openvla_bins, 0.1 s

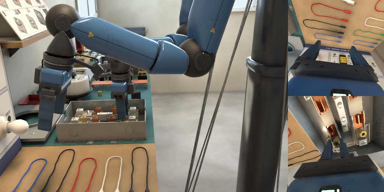R -74 62 997, 3 94 34, 18 -34 92, 25. L -220 49 677, -21 93 29, 2 30 -95, 94. Base. Camera 475, -3 -94 -35

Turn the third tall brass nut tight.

128 128 128 128 128 128 0 128 128 128 128 128 128 255 128 128 128
